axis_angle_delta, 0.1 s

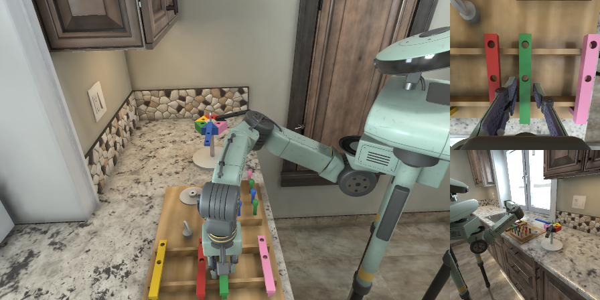R 409 481 49, 8 -11 -99, -80 -60 0, 32. Base. Camera 146 832 654, 49 -70 -52, -82 -57 -2

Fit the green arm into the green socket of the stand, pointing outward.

position: 0.0 0.0 0.0; gripper: 1.2
